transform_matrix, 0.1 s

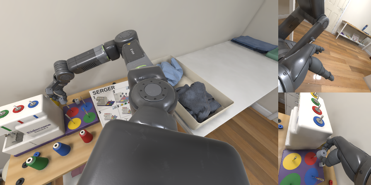R 519 -355 934, 2 0 -100, 99 14 2, 22, tips 15 29 124, 23 66 125, 6 66 125, -10 42 56, -22 42 51. L -82 334 552, -77 44 -47, 51 86 -3, 96, tips 15 12 123, 21 -106 124, 4 -106 125, -13 -107 122, -28 -104 102. Base. Head -77 49. Camera 12 -77 1432, 14 -64 -75, -98 -22 1
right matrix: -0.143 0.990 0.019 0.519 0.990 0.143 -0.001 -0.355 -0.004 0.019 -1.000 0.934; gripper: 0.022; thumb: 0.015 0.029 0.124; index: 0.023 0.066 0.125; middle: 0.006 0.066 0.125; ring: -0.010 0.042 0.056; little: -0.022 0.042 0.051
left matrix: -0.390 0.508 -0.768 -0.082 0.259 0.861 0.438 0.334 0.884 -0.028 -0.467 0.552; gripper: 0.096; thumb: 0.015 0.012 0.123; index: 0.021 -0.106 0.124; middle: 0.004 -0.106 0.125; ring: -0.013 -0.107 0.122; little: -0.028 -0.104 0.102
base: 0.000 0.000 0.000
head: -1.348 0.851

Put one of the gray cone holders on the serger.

right matrix: -0.142 0.990 0.019 0.519 0.990 0.142 -0.001 -0.356 -0.004 0.018 -1.000 0.920; gripper: 0.008; thumb: 0.018 0.053 0.115; index: 0.021 0.052 0.121; middle: 0.006 0.055 0.121; ring: -0.010 0.043 0.056; little: -0.021 0.041 0.051
left matrix: -0.388 0.508 -0.769 -0.082 0.260 0.861 0.437 0.334 0.884 -0.030 -0.466 0.552
head: -1.346 0.849
